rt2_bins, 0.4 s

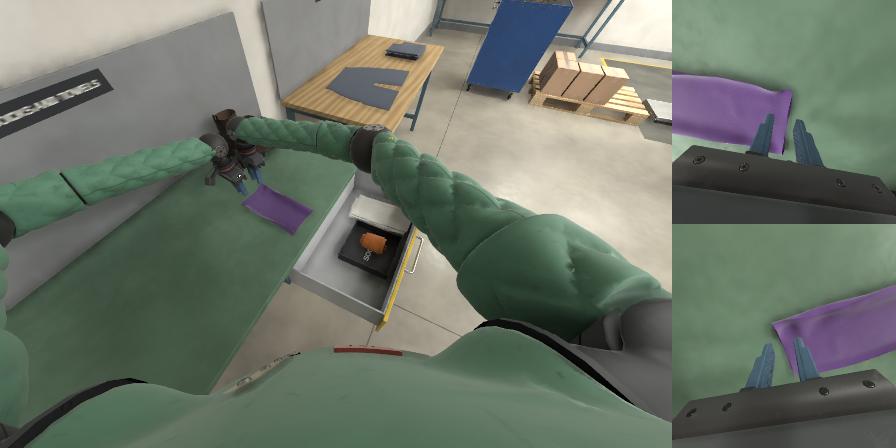R 879 224 260, -11 0 -99, -69 -72 7, 28. L 815 276 261, 2 -11 -99, 70 71 -7, 28. Base. Head -8 54. Camera 140 -5 917, 57 -9 -81, -14 -99 1

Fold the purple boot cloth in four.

0 128 128 129 130 128 128 190 127 129 129 130 127 128 191 128 128 128 128 128
